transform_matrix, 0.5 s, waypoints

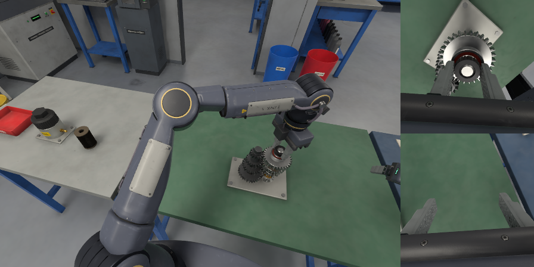R 441 -434 217, 60 -16 -79, -25 -97 0, 90. L 473 -132 200, 0 0 -100, -84 -54 0, 37. Base. Camera 48 19 702, 64 17 -75, 26 -97 0
right matrix: 0.762 -0.253 0.596 0.441 -0.198 -0.967 -0.158 -0.434 0.617 0.003 -0.787 0.217; gripper: 0.090
left matrix: 0.542 -0.840 0.001 0.473 -0.840 -0.542 0.005 -0.132 -0.004 -0.003 -1.000 0.200; gripper: 0.037
base: 0.000 0.000 0.000

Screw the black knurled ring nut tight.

right matrix: 0.762 -0.253 0.596 0.441 -0.197 -0.967 -0.158 -0.434 0.617 0.003 -0.787 0.217
left matrix: -0.484 -0.875 -0.006 0.473 -0.875 0.484 0.002 -0.133 0.001 0.006 -1.000 0.199; gripper: 0.028
